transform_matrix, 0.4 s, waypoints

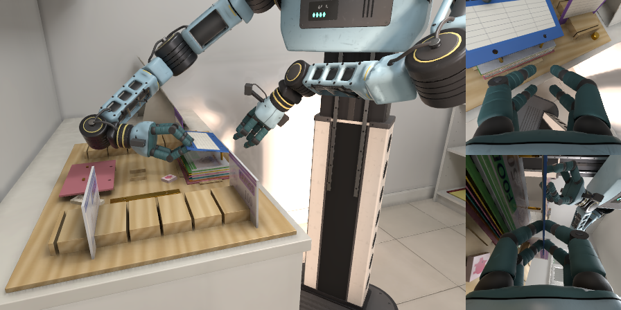R 320 -295 893, -51 85 -15, -13 9 99, 0, tips 18 -5 130, 19 6 130, -19 5 131, -19 -5 131. L 174 -219 886, 6 -70 -71, -91 -34 25, 19, tips 19 18 131, 19 -18 131, -19 -18 131, -19 18 131. Base. Camera 894 213 1140, -79 -51 -34, -54 84 -2
right matrix: -0.849 -0.128 -0.512 0.320 -0.524 0.092 0.847 -0.295 -0.062 0.987 -0.145 0.893; gripper: 0.000; thumb: 0.018 -0.005 0.130; index: 0.019 0.006 0.130; middle: -0.019 0.005 0.131; ring: -0.019 -0.005 0.131
left matrix: 0.419 -0.906 0.062 0.174 -0.632 -0.340 -0.697 -0.219 0.653 0.252 -0.714 0.886; gripper: 0.019; thumb: 0.019 0.018 0.131; index: 0.019 -0.018 0.131; middle: -0.019 -0.018 0.131; ring: -0.019 0.018 0.131
base: 0.000 0.000 0.000

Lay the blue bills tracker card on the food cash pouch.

right matrix: -0.843 -0.208 -0.495 0.319 -0.529 0.158 0.834 -0.293 -0.095 0.965 -0.243 0.883; thumb: 0.018 0.027 0.105; index: 0.019 -0.038 0.082; middle: -0.019 -0.039 0.081; ring: -0.019 0.040 0.081
left matrix: 0.419 -0.906 0.062 0.174 -0.632 -0.339 -0.697 -0.219 0.652 0.253 -0.715 0.886; gripper: 0.020; index: 0.019 -0.018 0.130; middle: -0.019 -0.018 0.130; ring: -0.019 0.018 0.130
